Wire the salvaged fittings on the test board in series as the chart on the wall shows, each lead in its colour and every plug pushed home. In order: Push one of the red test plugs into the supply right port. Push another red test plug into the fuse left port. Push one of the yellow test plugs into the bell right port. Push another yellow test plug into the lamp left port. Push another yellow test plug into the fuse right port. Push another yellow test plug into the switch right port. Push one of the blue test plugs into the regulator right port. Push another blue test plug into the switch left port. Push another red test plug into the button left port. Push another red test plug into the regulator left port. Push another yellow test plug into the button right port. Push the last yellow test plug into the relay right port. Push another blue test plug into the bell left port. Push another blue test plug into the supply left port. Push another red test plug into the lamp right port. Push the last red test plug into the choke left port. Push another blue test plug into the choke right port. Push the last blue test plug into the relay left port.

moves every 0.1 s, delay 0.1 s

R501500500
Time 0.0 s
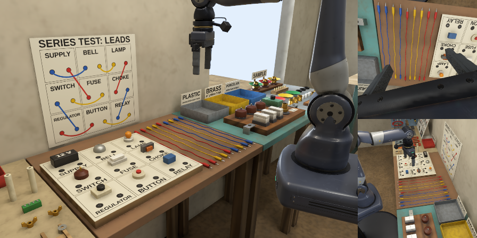C521 R519539481501600500459501409110e592467441

B500503498
B501510494
B502520489
B502530483
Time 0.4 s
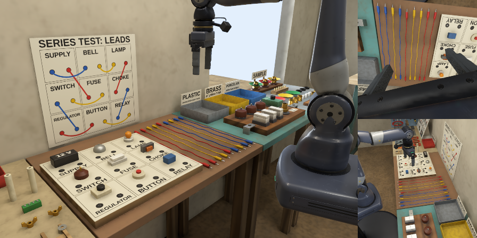C521 R519539480501600500458500409110e591466439

B503539478
R500499499 B504546473
B505553469
B506558466
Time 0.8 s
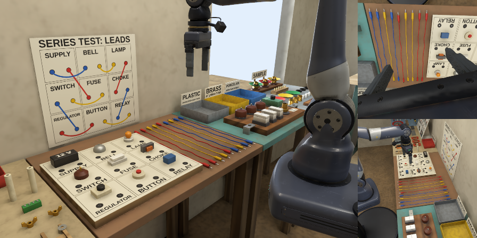C521 R514539472501600500452500412110e584466427

B506564464
B507567462
B507568460
B507567461
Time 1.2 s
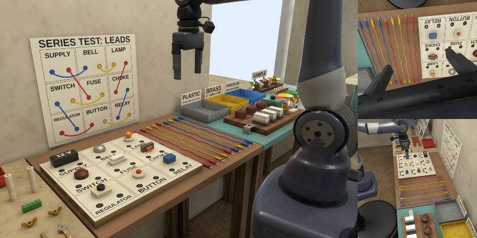C521 R505539459501600500442501418110e570467407

B506565462
B506562464
B506558466
B505551471
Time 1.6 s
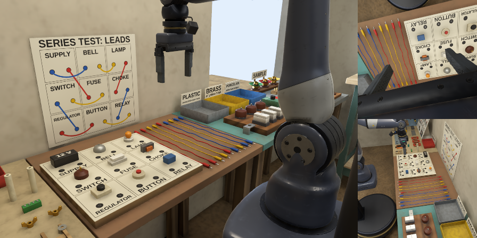C521 R495539447501600500433501425110e554467389

B504545474
B503536479
B502526485
B501517490
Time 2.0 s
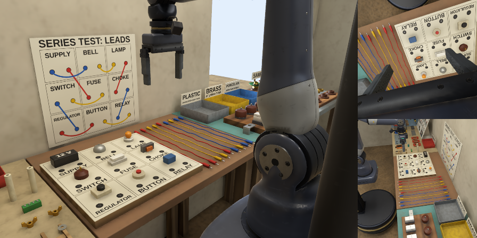C521 R488539441501600500428501430110e541467377

B501507496
hold
hold
hold
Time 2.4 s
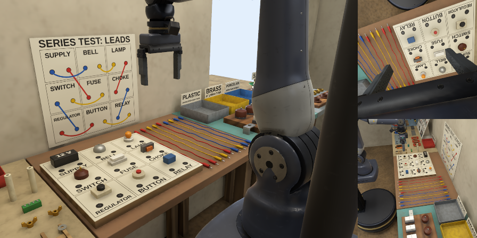C521 R487539440501600500427501431110e538467374

hold
hold
R499501503500505502460
R498504507499511504460
R495509514498518507460
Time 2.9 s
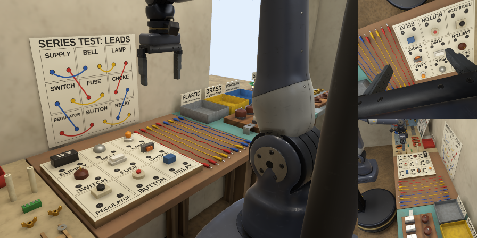C521 R486539441500600500425500434108e538467375

R492514522497526510460
R490520531495534512460
R489526538493540513460
R489530543491542514460
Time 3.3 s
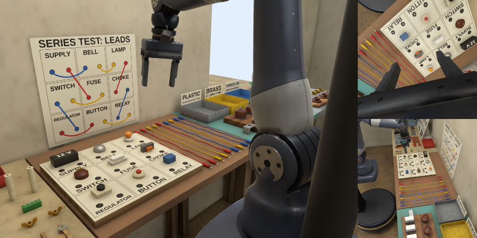C521 R483546450486599498407486466072e536468381

R489531545490542514461
R489533546490543514500
R489534547489543513500
R490534548489542513500
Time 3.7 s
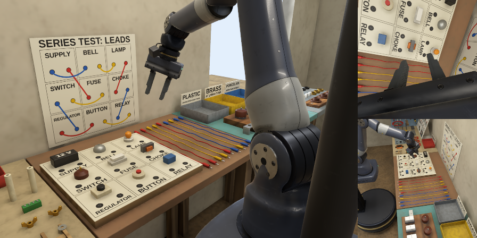C521 R478560469465594500411466531036e532474397

R490534549488542514500
R491534548488542515500
R491535548488542515500
R491535548487542515500
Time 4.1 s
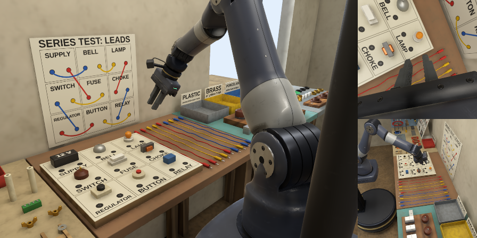C521 R474575490450586511456463582024e529484414

R491535546487541516500
R492535543488540516500
R492534540488539516500
R493530532490534514500
